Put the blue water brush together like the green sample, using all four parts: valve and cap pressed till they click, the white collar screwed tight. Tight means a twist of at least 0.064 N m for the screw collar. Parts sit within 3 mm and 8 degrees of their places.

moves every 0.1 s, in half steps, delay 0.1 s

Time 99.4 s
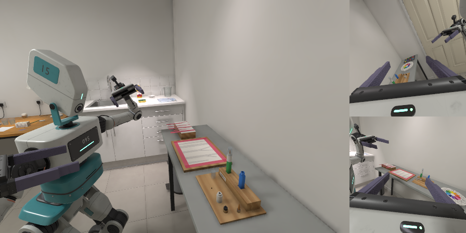C517 R424560353572511569569499428128e356625308 L445536447545507411415535460128e421588557

hold
B504500501
B513500504
B525500509
B538500513
B548501517
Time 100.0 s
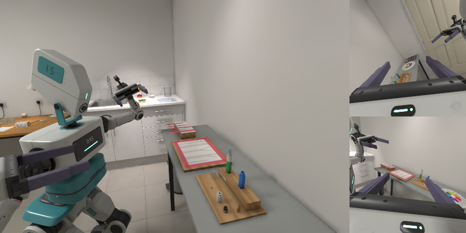C517 R433559353571511570571499429128e363625307 L452536448546507412416535458128e425588557

B555501519
B559501520
B561501521
B561501521
B557501520
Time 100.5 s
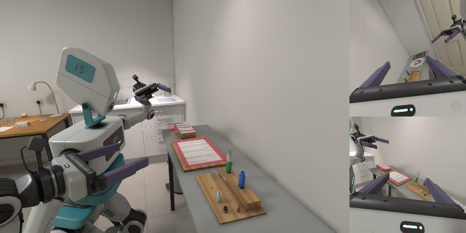C517 R475560356564511576576499435128e412625303 L486536452554507416420535452128e451588558

B550501518
B541501514
B530501510
B518500507
hold
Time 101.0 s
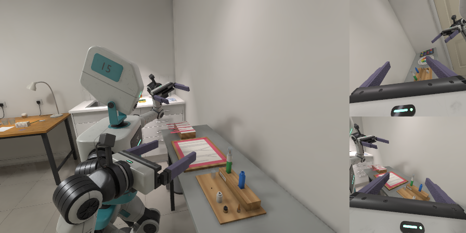C517 R499560359560511579579499439128e437625303 L505537455558507419422535448128e464588560

hold
hold
hold
hold
hold
hold
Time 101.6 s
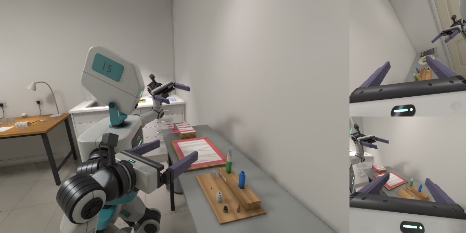C517 R499560359560511579580499439128e439625303 L505536455558507419422535448128e465588560

R500492500e500492500 L500492500e500492500
R500480500e500480500 L500480500e500480500
R500470500e500470500 L500470500e500470500
R500460500e501460498 L500460500e503462499
R500450500e501450494 L500450500e509454495
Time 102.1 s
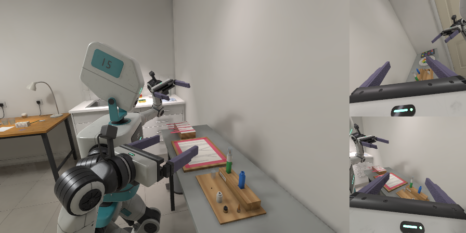C517 R499554359560511579580499439128e439621303 L505531455558507419422535448128e465584560

R500454500e500454496 L500454500e506456496
R500462500e500460500 L500462500e500460500
R500462500e499462502 L500462500e500462500
R500458500e500458500 L498456499e501458498
R500460500e500462500 L498460499e499460502
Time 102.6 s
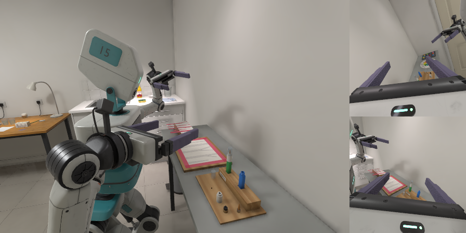C517 R499542359560511579580499439128e439608302 L505519455558507419422535448128e467572559

R500462500e500462500 L500462500e499462502
R500464500e501464503 L500464500e497464501
R500460500e499462502 L500460500e500460500
R500458500e500458500 L500458500e500458500
R500460500e500460500 L500460500e500458500
